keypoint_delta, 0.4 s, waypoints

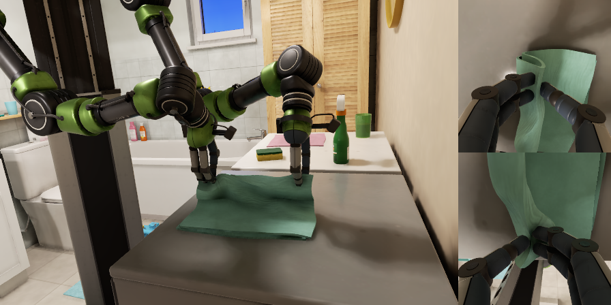R -68 241 739, 5 99 15, -36 16 -92, 2, tips 0 -15 144, 12 5 146, -12 4 147. L 134 239 682, 3 99 13, -34 13 -93, 3, tips 0 13 146, 12 -7 148, -12 -7 147. Camera 1191, -2 25 97, 100 9 0

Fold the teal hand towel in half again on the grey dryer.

R479524436514479553517486564t500505498i500496498m500494498 L479524431522485570518476559t500489495i500507497m500508497
